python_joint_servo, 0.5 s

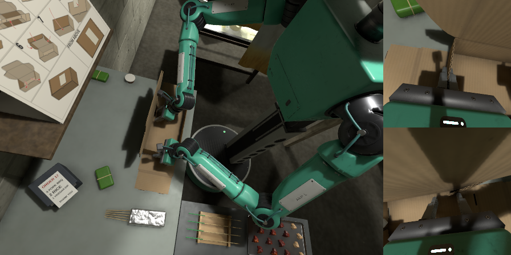R joints 62 24 -108 97 28 -75 111, 550 -96 43, 47 -15 -87, -30 -95 0, 48. L joints 19 25 -50 96 12 -60 35, 575 106 28, 54 -17 -82, -30 -95 0, 3. Torso joints 802. Base. Camera 635 343 876, -26 -38 -88, -96 14 23
right.servo_j([1.085, 0.421, -1.883, 1.692, 0.497, -1.309, 1.945])
right.gripper.move(0.048)
left.servo_j([0.331, 0.442, -0.869, 1.682, 0.202, -1.047, 0.608])
left.gripper.move(0.003)
torso.move(0.802)
base.move(0.000, 0.000, 0.000)

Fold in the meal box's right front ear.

right.servo_j([1.166, 0.545, -1.813, 1.925, 0.746, -1.376, 1.874])
right.gripper.move(0.020)
left.servo_j([0.322, 0.441, -0.870, 1.662, 0.184, -1.021, 0.613])
left.gripper.move(0.000)
torso.move(0.800)
